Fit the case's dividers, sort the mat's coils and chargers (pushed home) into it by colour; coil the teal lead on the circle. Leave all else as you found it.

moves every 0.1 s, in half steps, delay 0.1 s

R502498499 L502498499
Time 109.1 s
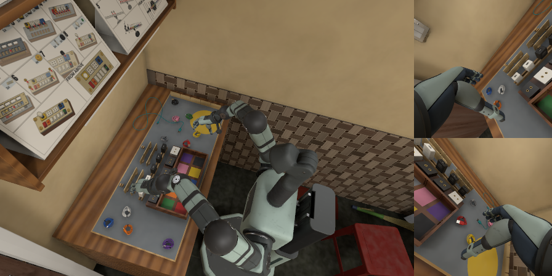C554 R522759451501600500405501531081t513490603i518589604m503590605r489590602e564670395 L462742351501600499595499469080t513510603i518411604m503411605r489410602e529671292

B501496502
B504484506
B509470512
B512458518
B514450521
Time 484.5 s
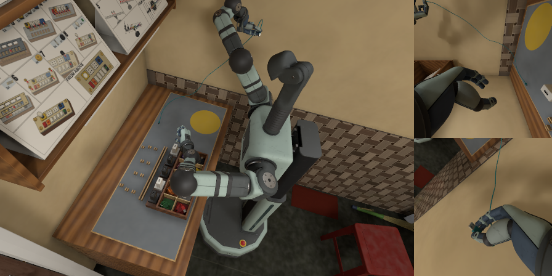C554 R576649515596527500478578559011t513525605i520549605m506549605r492536547e547637441 L490745428442565549475543413032t513483604i520438605m505438606r492466555e502676334

hold
hold
R504500498
hold
hold
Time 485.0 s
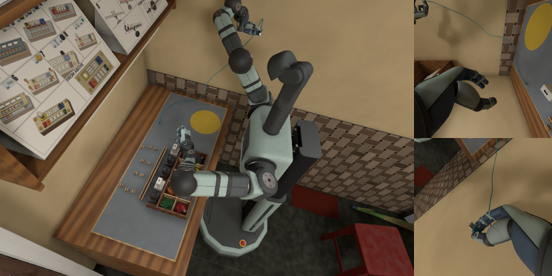C554 R576649515596527499478578559011t513525605i520549605m506549605r492536547e547637441 L490745428442565549475543413032t513483604i520438605m505438606r492466555e502676334

R505500497 L503500497
hold
hold
Rt500512496i500496499
hold
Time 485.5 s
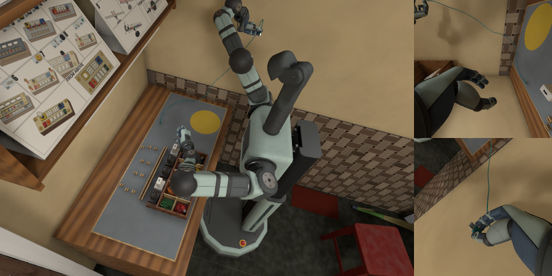C554 R576649515596527499478578559011t513525605i520549605m506549605r492536547e547637441 L490745428442565549475543413032t513483604i520438605m505438606r492466555e502676334

hold
hold
hold
hold
hold
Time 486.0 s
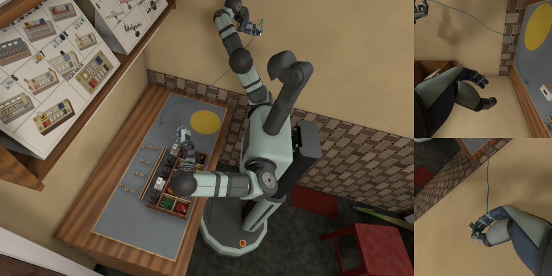C554 R576649515596527499478578559011t513525604i520549605m506549605r492536547e547637441 L490745428442565548475543413032t513483604i520438605m505438606r492466555e502676334

hold
hold
hold
hold
hold
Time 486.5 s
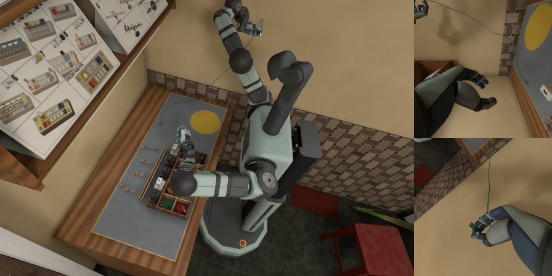C554 R576649515596527499478578559011t513525604i520549605m506549605r492536547e547637441 L490745428442565548475543413032t513483604i520438605m505438606r492466555e502676333

hold
hold
hold
hold
hold
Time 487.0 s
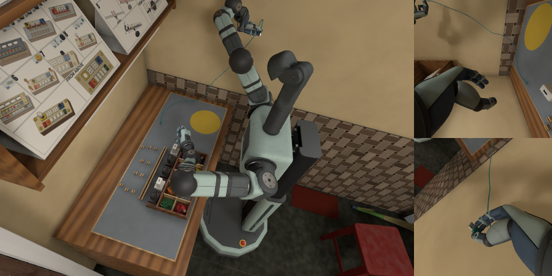C554 R576649515596527499478578559011t513525604i520549605m506549605r492536547e547637441 L490745428442565548475543413032t513483604i520438605m505438606r492466555e502676333

hold
hold
hold
hold
R500506500497496500500
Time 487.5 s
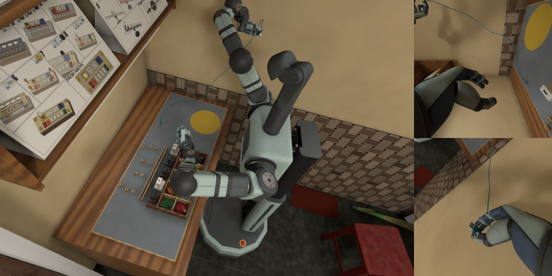C554 R576649515596527499478578559011t513525604i520549605m506549605r492536547e547637441 L490745428442565549475543413032t513483604i520438605m505438606r492466555e502676334

R497516503494490498500
R494530508490482497500
R491546511484474494500
R487560515479466491500
R483568517478460489500
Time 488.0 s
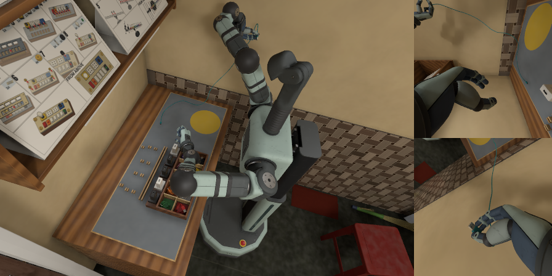C554 R574657518596524513473584547011t513525604i520549605m506549605r492536547e552634438 L490745428442565549475543413032t513483604i520438605m505438606r492466555e502676334

R480574515476458488500
R480574512479460485500
R478574511482460485500
R476574506483460483500
R474572499486462483500t501512497e504498508
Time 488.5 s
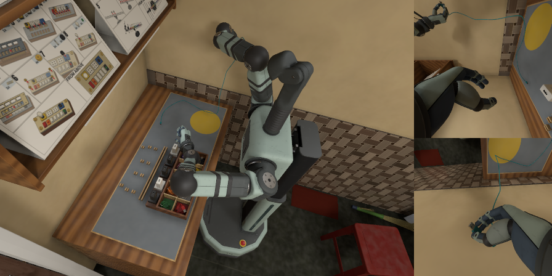C554 R568677523588516545474595518011t513525604i520549605m506549605r492536547e560631438 L490745428442565549475543413032t513483604i520438605m505438606r492466555e502676333

R472572493488462483500
R467568483490464484500
R461566475493468486500 L501498498
R456562466495474491500
R454558459495478496500e492502506
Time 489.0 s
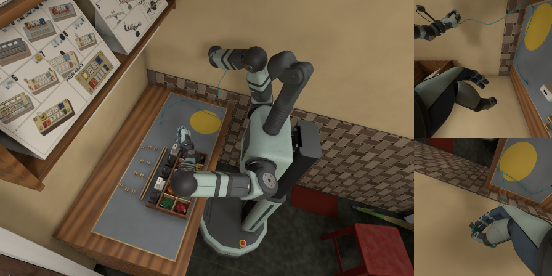C554 R557696520571508570486599502011t513525605i520549605m506549605r492536547e559632438 L490745428442565548475543413032t513483604i520438605m505438606r492466555e502676333

R449552452496482502500e501496524
R446546450496488507500e495498525
R441542449493494512500e488504514
R434538448492498516500e484506510
R429534451489504522500
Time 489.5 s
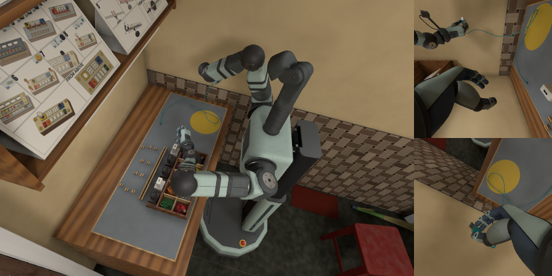C554 R541710507561515578481598496011t513525605i520549605m506549605r492536547e557632441 L490745428442565548475543413032t513483604i520438605m505438606r492466555e502676333

R426532454485508527500
R427528460484512531500
R427526463482514534500
R427522465478516536500
R428520468478516536500
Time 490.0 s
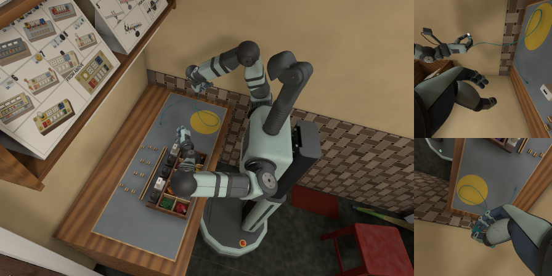C554 R520719495560542568455588486011t514525605i520549605m506549605r492536547e554633448 L490745428442565549475543413032t513483604i520438605m505438606r492466555e502676333

R435518475480514533500
R447514479483512527500
R466508485486508520500
R481504492493506512500
hold
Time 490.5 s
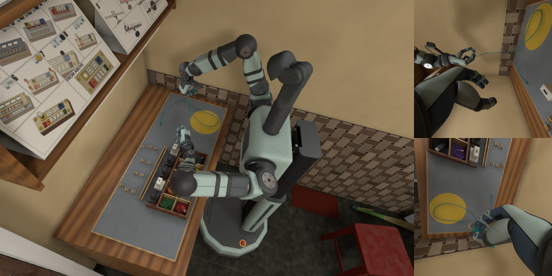C554 R505724489554566552433571480011t514525605i520549605m506549605r492536547e553634460 L490745428442565548475543413032t513483604i520438605m505438606r492466555e502676333

R500500497499500502500
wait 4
R503498500
hold
hold
R497508497499502502500
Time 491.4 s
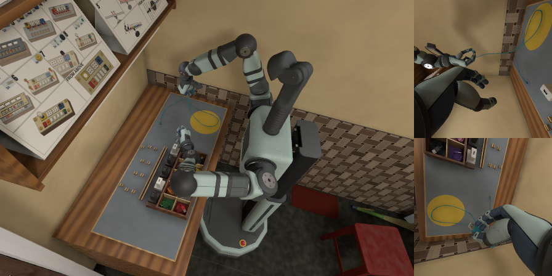C554 R504724488554567551432570480011t514525605i520549605m506549605r492536547e553634461 L490745428442565549475543413032t513483604i520438605m505438606r492466555e502676333

R493522496495502503500
R484546494488504505500
R475568492484510507500
R468590494480514509500
R464606496475520511500
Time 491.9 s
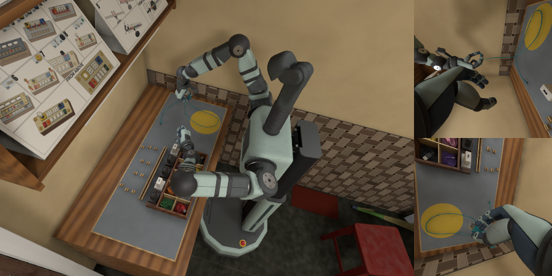C554 R499737487554574541428565477011t514525605i520549605m506549605r492536547e547638467 L490745428442565549475543413032t513483604i520438605m505438606r492466555e502676333

R466614503475528511500
R473612514478538510500
R484604526484548510500
R492596535491556508500
R501586543496562505500
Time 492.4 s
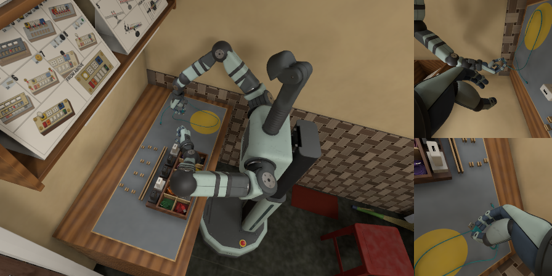C554 R491767489555583507417556494011t514525605i520549605m506549605r492536547e534658484 L490745428442565548475543413032t513483604i520438605m505438606r492466555e502676333

R508576546499564502500
R517566545502564501500e499560541
R522554542504564501500e505552538
R530538538506562499500
R537522534507562498500
